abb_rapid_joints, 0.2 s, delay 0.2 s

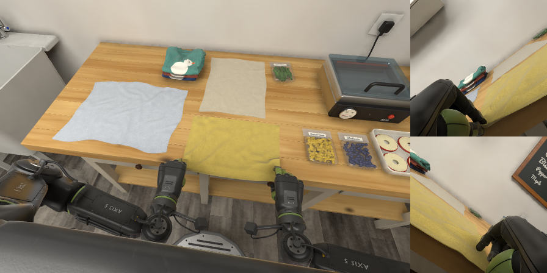R joints 13 52 -83 122 -61 -77 105, 364 -180 835, 65 -1 -76, 76 0 65, 25, tips 15 19 125, 15 75 125, 6 44 74, -10 40 66, -22 39 59. L joints 37 40 -110 124 -52 -97 106, 355 116 849, 64 -1 -77, -77 0 -64, 0, tips 8 -45 124, 17 -52 126, 6 -46 64, -10 -43 56, -22 -42 51. Torso joints 471. Base. Head 8 56. Camera 104 10 1428, 55 8 -83, 14 -99 0
T_ROB_R: MoveAbsJ [13.4,52.2,-82.9,121.9,-61.4,-76.7,105.5], vmax, fine, tool0;
T_ROB_R: g_MoveTo 25.2;
T_ROB_R: Set_thumb [15.1,19.0,124.7];
T_ROB_R: Set_index [14.8,74.6,125.2];
T_ROB_R: Set_middle [6.2,43.8,74.3];
T_ROB_R: Set_ring [-10.0,40.1,66.1];
T_ROB_R: Set_little [-21.6,39.2,59.5];
T_ROB_L: MoveAbsJ [36.8,40.0,-110.4,123.6,-51.6,-97.2,106.3], vmax, fine, tool0;
T_ROB_L: g_MoveTo 0.0;
T_ROB_L: Set_thumb [7.7,-44.9,124.3];
T_ROB_L: Set_index [16.5,-51.8,125.7];
T_ROB_L: Set_middle [6.2,-46.0,64.0];
T_ROB_L: Set_ring [-10.1,-42.7,55.6];
T_ROB_L: Set_little [-22.1,-41.9,50.6];
Set_torso [470.5];
Set_base [0.0,0.0,0.0];
Set_head [8.1,55.9];

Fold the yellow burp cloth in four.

T_ROB_R: MoveAbsJ [14.3,52.5,-82.0,122.7,-59.7,-76.1,104.3], vmax, fine, tool0;
T_ROB_R: g_MoveTo 24.7;
T_ROB_R: Set_thumb [15.2,19.1,124.7];
T_ROB_R: Set_index [14.8,72.9,125.2];
T_ROB_R: Set_middle [6.2,43.8,74.5];
T_ROB_R: Set_ring [-10.1,40.0,65.7];
T_ROB_R: Set_little [-21.0,39.6,58.6];
T_ROB_L: Set_thumb [16.7,-64.1,117.7];
T_ROB_L: Set_index [20.6,-31.4,116.8];
T_ROB_L: Set_middle [6.3,-45.3,62.6];
T_ROB_L: Set_ring [-10.3,-42.9,55.3];
T_ROB_L: Set_little [-21.6,-41.9,50.9];
Set_base [0.1,0.1,0.0];
Set_head [7.9,55.9];
